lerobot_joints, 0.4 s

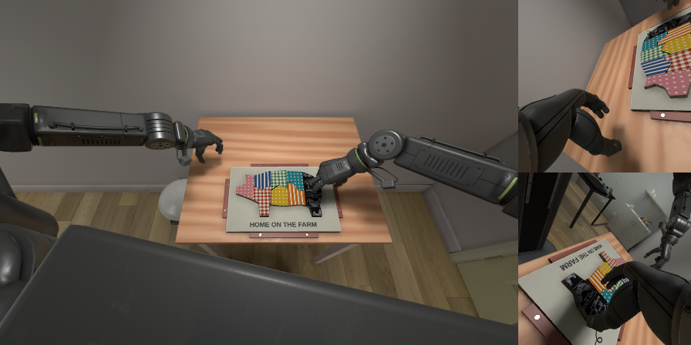R joints 69 49 -95 102 108 -53 -73, 417 -119 85, 4 2 -100, -36 93 1, 54, tips 12 5 104, 20 72 105, 5 72 105, -8 34 54, -18 33 48. L joints 88 68 -122 116 50 -26 34, 454 243 88, -1 0 -100, -82 57 1, 47, tips 13 -9 105, 20 -69 105, 5 -69 106, -8 -34 55, -18 -33 50. Torso joints 757. Base. Head 12 60. Camera 119 14 631, 49 10 -87, 21 -98 0
{"right_j1.pos": 69.5, "right_j2.pos": 49.1, "right_j3.pos": -95.2, "right_j4.pos": 101.9, "right_j5.pos": 108.2, "right_j6.pos": -53.4, "right_j7.pos": -72.8, "right_grip.pos": 67, "right_thumb_x.pos": 12.1, "right_thumb_y.pos": 5.5, "right_thumb_z.pos": 104.5, "right_index_x.pos": 19.7, "right_index_y.pos": 72.5, "right_index_z.pos": 105.3, "right_middle_x.pos": 5.3, "right_middle_y.pos": 72.5, "right_middle_z.pos": 105.3, "right_ring_x.pos": -8.3, "right_ring_y.pos": 34.1, "right_ring_z.pos": 54.3, "right_little_x.pos": -18.2, "right_little_y.pos": 33.4, "right_little_z.pos": 48.3, "left_j1.pos": 88.5, "left_j2.pos": 68.4, "left_j3.pos": -122.5, "left_j4.pos": 115.5, "left_j5.pos": 50.2, "left_j6.pos": -26.4, "left_j7.pos": 34.5, "left_grip.pos": 58, "left_thumb_x.pos": 12.5, "left_thumb_y.pos": -9.3, "left_thumb_z.pos": 104.8, "left_index_x.pos": 20.3, "left_index_y.pos": -68.5, "left_index_z.pos": 105.4, "left_middle_x.pos": 5.4, "left_middle_y.pos": -68.6, "left_middle_z.pos": 105.5, "left_ring_x.pos": -8.1, "left_ring_y.pos": -33.9, "left_ring_z.pos": 55.2, "left_little_x.pos": -17.6, "left_little_y.pos": -33.0, "left_little_z.pos": 50.1, "t1.pos": 756.6, "forward.pos": 0.0, "left.pos": 0.0, "turn_left.pos": 0.0, "pan.pos": 12.0, "tilt.pos": 59.9}

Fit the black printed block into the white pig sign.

{"right_j1.pos": 76.5, "right_j2.pos": 44.5, "right_j3.pos": -90.7, "right_j4.pos": 89.1, "right_j5.pos": 116.6, "right_j6.pos": -66.5, "right_j7.pos": -75.5, "right_grip.pos": 67, "right_thumb_x.pos": 12.2, "right_thumb_y.pos": 6.0, "right_thumb_z.pos": 103.7, "right_index_x.pos": 19.7, "right_index_y.pos": 72.7, "right_index_z.pos": 105.3, "right_middle_x.pos": 5.2, "right_middle_y.pos": 72.7, "right_middle_z.pos": 105.3, "right_ring_x.pos": -8.3, "right_ring_y.pos": 33.5, "right_ring_z.pos": 55.0, "right_little_x.pos": -17.6, "right_little_y.pos": 32.5, "right_little_z.pos": 49.8, "left_j1.pos": 88.5, "left_j2.pos": 68.5, "left_j3.pos": -122.4, "left_j4.pos": 115.7, "left_j5.pos": 50.2, "left_j6.pos": -26.4, "left_j7.pos": 34.5, "left_grip.pos": 58, "left_thumb_x.pos": 13.0, "left_thumb_y.pos": -8.9, "left_thumb_z.pos": 104.8, "left_index_x.pos": 20.4, "left_index_y.pos": -68.6, "left_index_z.pos": 105.4, "left_middle_x.pos": 5.3, "left_middle_y.pos": -69.1, "left_middle_z.pos": 105.5, "left_ring_x.pos": -8.2, "left_ring_y.pos": -33.9, "left_ring_z.pos": 54.4, "left_little_x.pos": -17.4, "left_little_y.pos": -33.0, "left_little_z.pos": 50.2, "t1.pos": 756.4, "forward.pos": 0.0, "left.pos": -0.2, "turn_left.pos": 0.0, "pan.pos": 12.1, "tilt.pos": 59.9}
